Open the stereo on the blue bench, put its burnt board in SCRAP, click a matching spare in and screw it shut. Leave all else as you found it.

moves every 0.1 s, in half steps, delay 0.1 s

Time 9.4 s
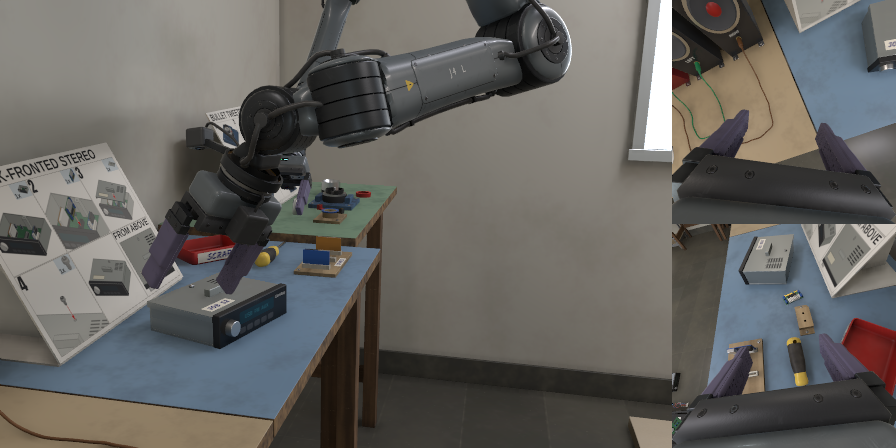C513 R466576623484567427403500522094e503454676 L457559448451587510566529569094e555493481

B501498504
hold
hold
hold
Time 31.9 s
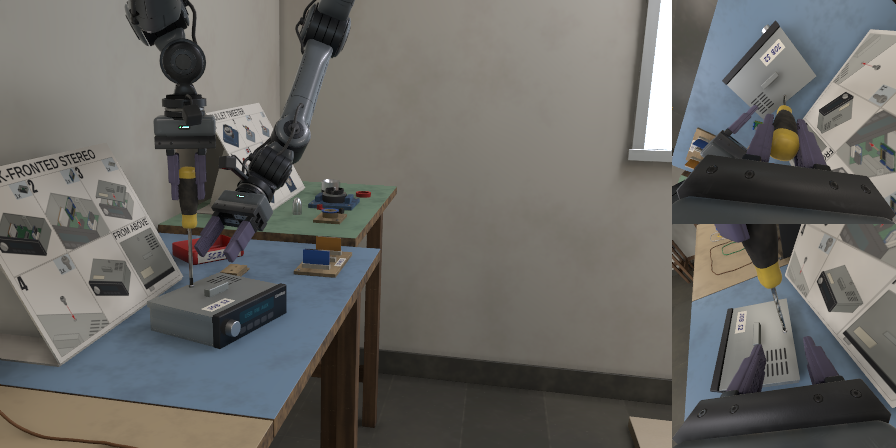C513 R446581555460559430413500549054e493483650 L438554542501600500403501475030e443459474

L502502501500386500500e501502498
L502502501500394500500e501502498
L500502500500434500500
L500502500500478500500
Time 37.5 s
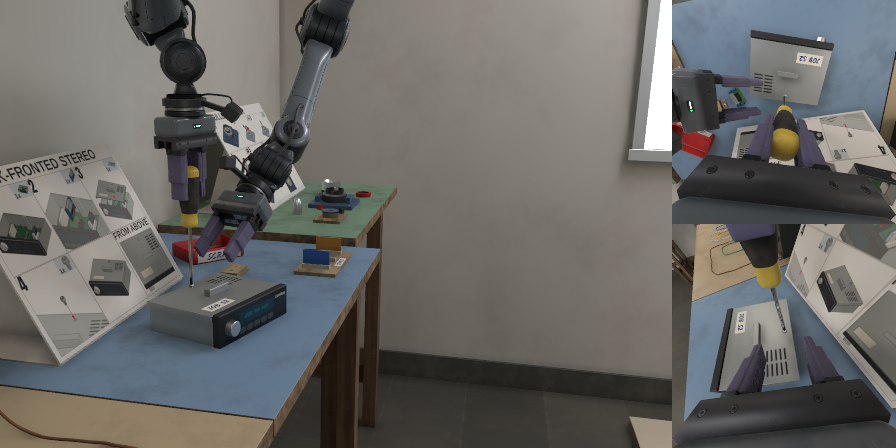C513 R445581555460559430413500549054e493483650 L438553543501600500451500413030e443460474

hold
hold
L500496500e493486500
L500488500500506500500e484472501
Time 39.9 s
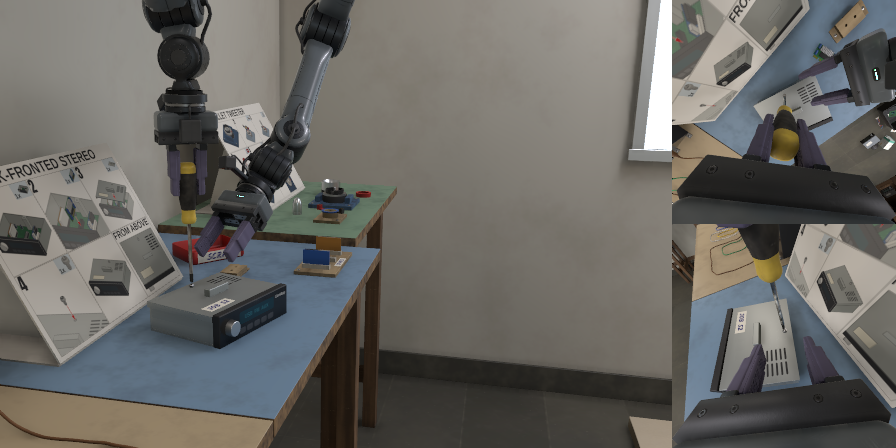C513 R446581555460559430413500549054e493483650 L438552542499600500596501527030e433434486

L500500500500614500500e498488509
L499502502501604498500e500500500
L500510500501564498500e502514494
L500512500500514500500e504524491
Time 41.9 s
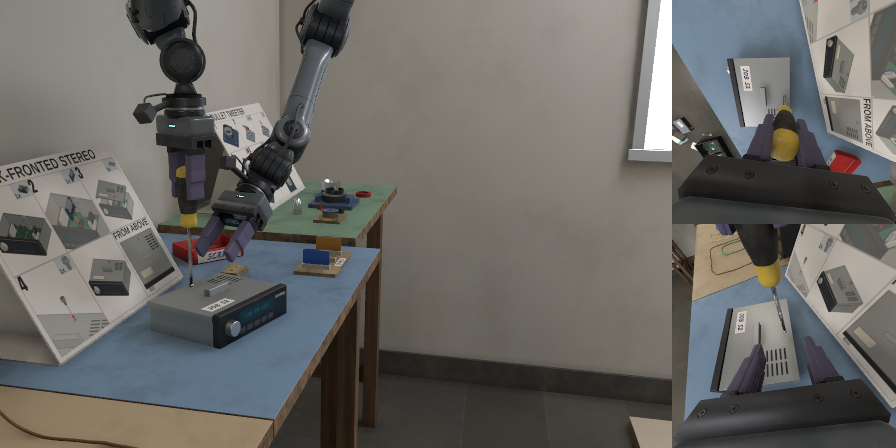C513 R445581555460559430413500549054e493483650 L438553542501600499419501558030e442458475

L502504501500384500500e504506495
L500504500500384500500e501502496
L500504500502384501500e502504494
L500504500500386500500e501500496
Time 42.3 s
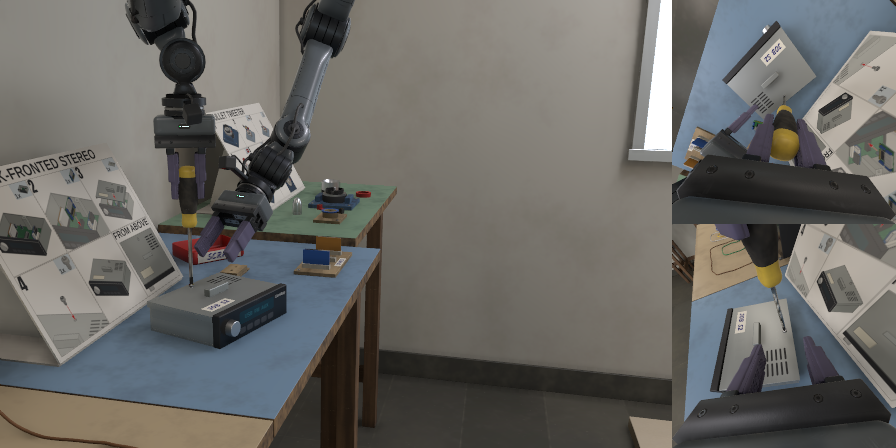C513 R446581555460559430413500549054e493483650 L438553542501600500403501474030e442458475

L502504501500386500500e505508496
L502504501500392500500e502504497
L500504500500432500500
L500504500500476500500
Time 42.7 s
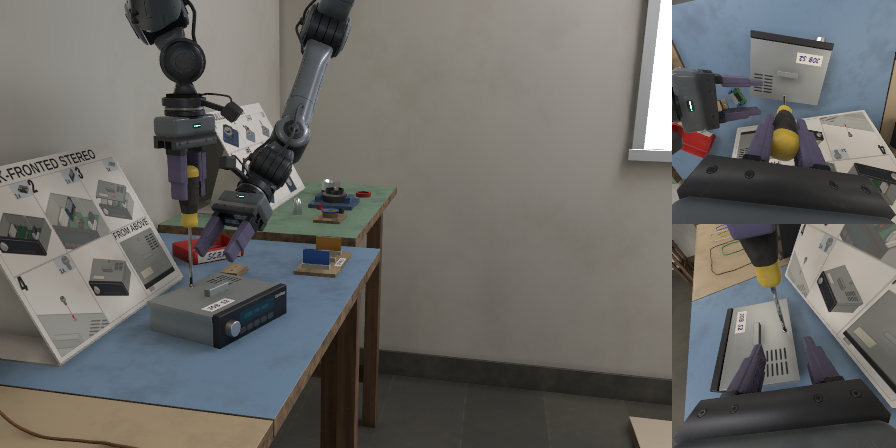C513 R446581555460559430413500549054e493483650 L438553542501600500451501413030e443459474

hold
hold
L503496500
L503488500500508500500
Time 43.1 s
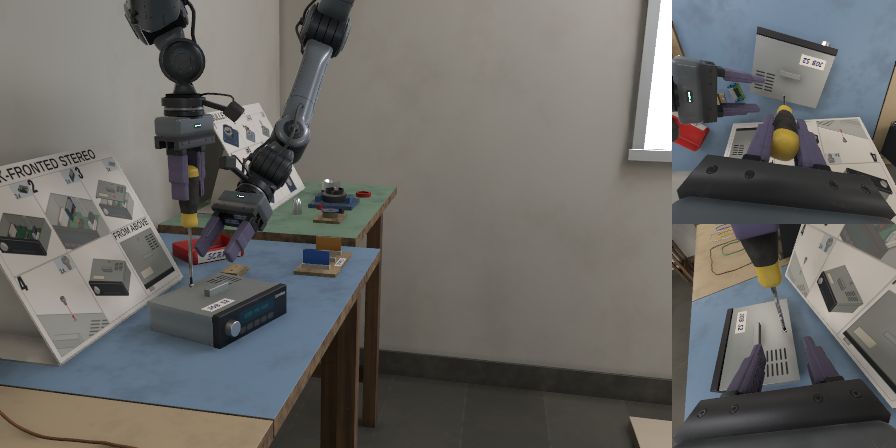C513 R445581555460559430413500549054e493483650 L438553542501600500455501411030e443459474

L502488501500548500500
L499496502500590500500e484470508
L500498500500610500500
L498498499500612500500
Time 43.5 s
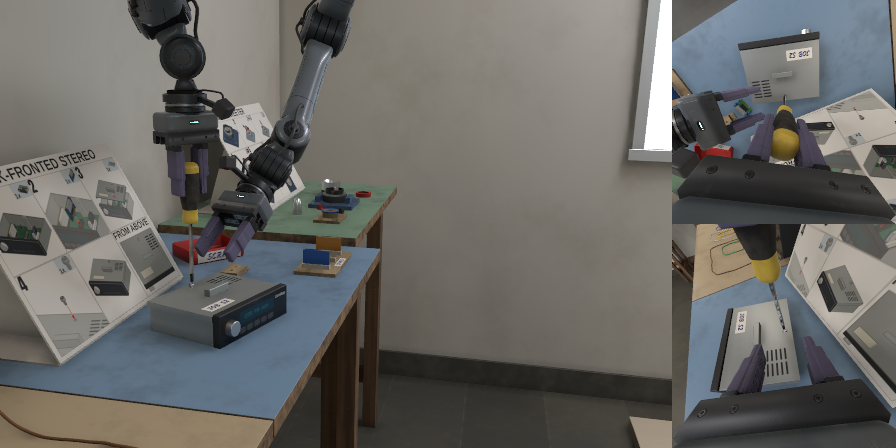C513 R446581555460559430413500549054e493483650 L439552542501600500419501441030e441456475

L498500499500612500500e484464515
L500500500501614498500
L500498500501614498500
L500498500500612500500e487462520
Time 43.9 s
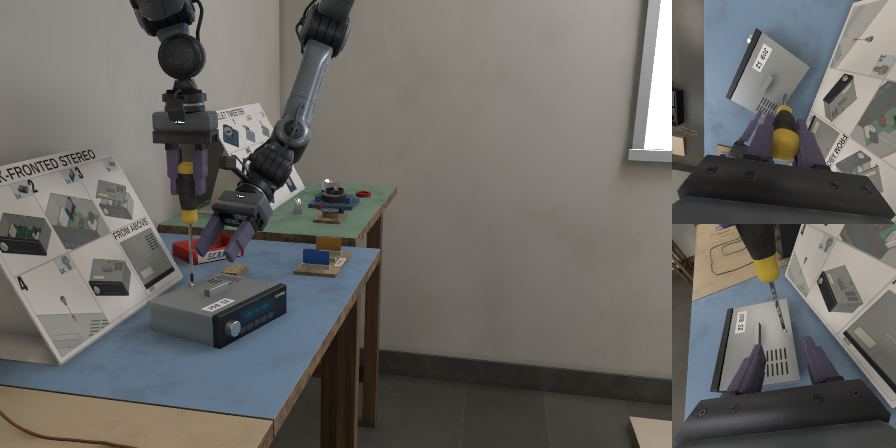C513 R446581555460559430413500549054e493483650 L439552542501600500403502525030e437448478

L500500500502612501500
L499500502502614501500
L498500499500614500500e491460526
L497498500500612500500
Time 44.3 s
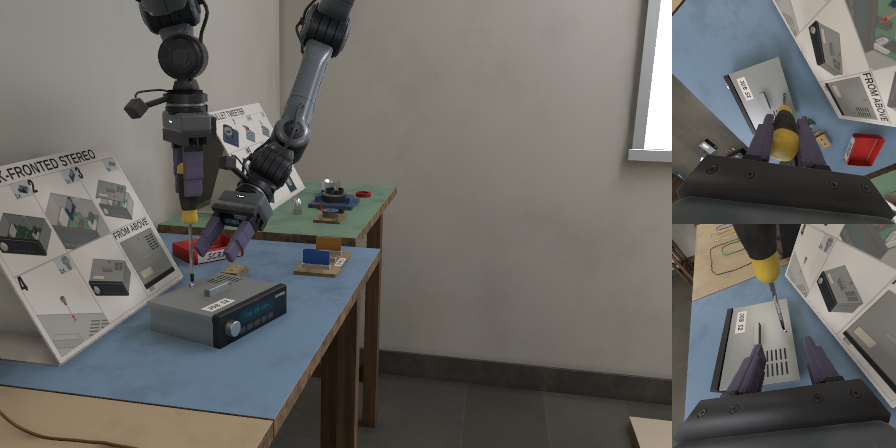C513 R446581555460559430413500549054e493483650 L439552542500600499457501590030e435440482

L499498502500612500500e496478515
L500500500500612500500e500500500
L501500498500614500500e499496502
L500500500500614500500e499494502
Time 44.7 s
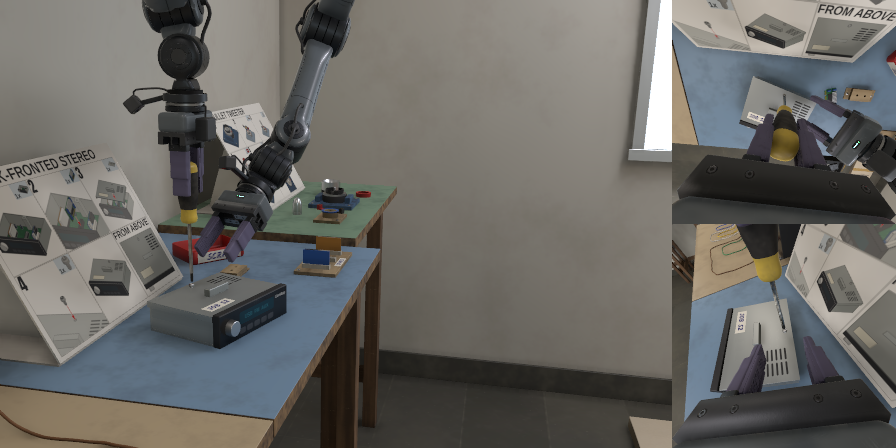C513 R446581555460559430413500549054e493483650 L438552542500600499541501591030e434435486

L499498502502612501500e500498497
L500500500501612498500e500498497
L500500500500614500500e499494502
L500500503502614501500e499494502
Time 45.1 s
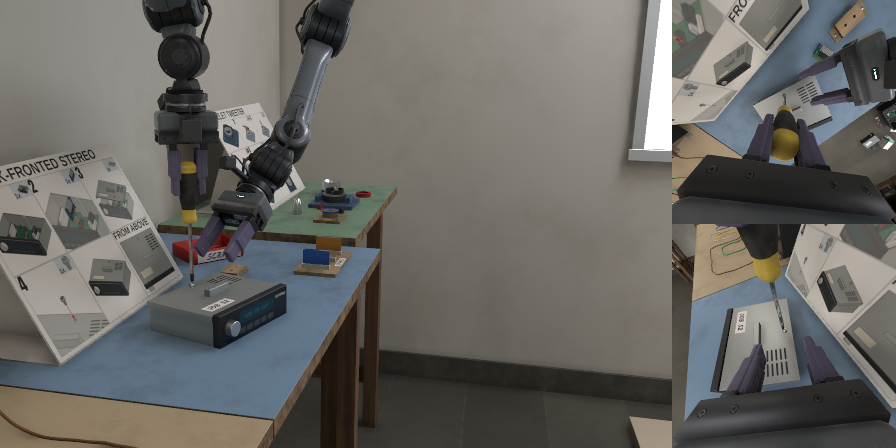C513 R446581555460559430413500549054e493483650 L438552542500600500596500527030e433434486

L502502501500614500500e498488509
L500504500500604500500e500500503
L500508500500564500500e503518492
L501512498500514500500e505530486
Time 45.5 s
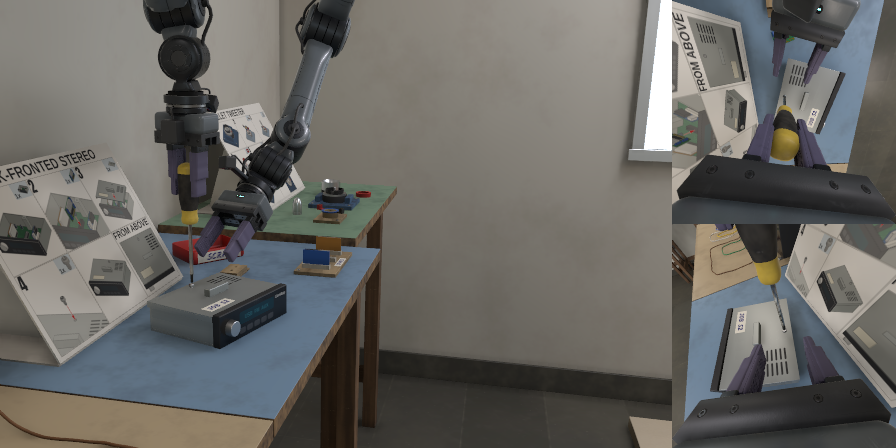C513 R445581555460559430413500549054e493483650 L438552543500600501586501450030e433433487

L500508500500456500500e508540476
L500504500500408500500
L500504500501388498500
L498504499501386498500
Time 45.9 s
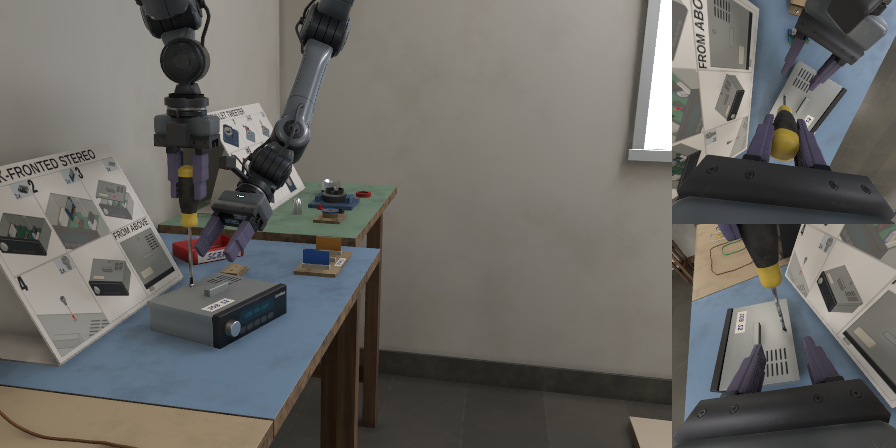C513 R446581555460559430413500549054e493483650 L438553543499600500600501490030e435441482

L501504498501386498500
L501504498500384500500e512534484
L501504498501384498500e510526490
L501504498501386498500
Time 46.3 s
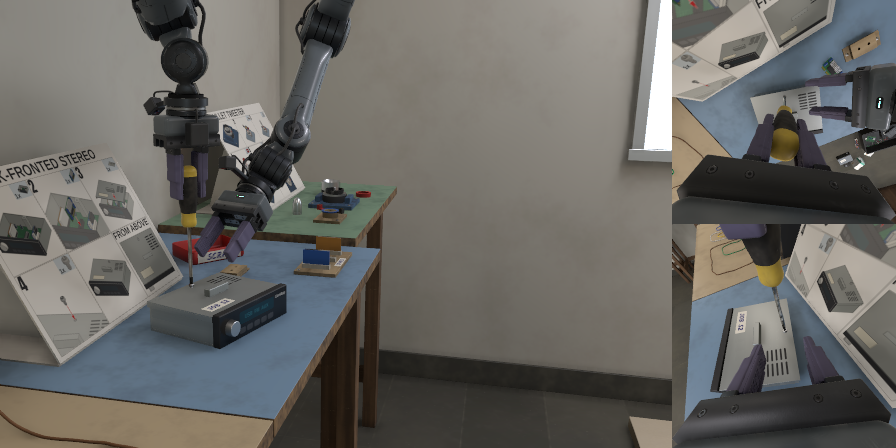C513 R446581555460559430413500549054e493483650 L438553542499600499571501570030e438449478

L503504500501386498500
L503504500500384500500
L502504501501384498500
L502504501501384498500e508516496
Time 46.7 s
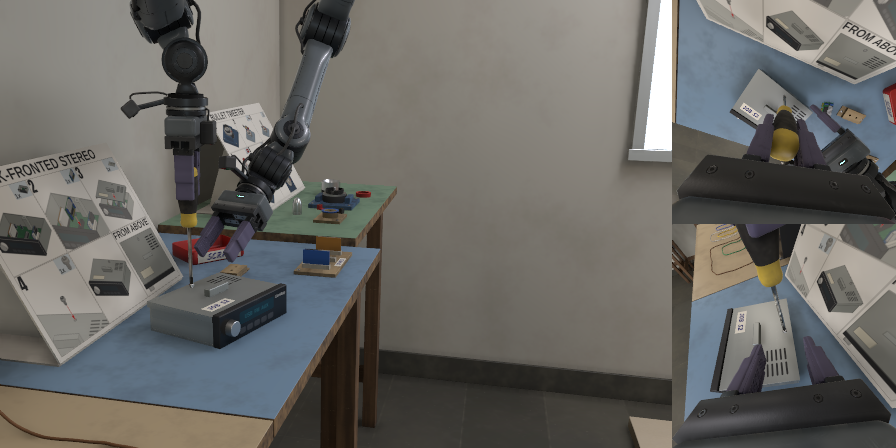C513 R446581555460559430413500549054e493483650 L438553542499600499492501600030e441456476

L502504501501386498500e503506500
L502504501501386498500e501502498
L503504500500384500500e500500497
L503504500500384500500e502504497
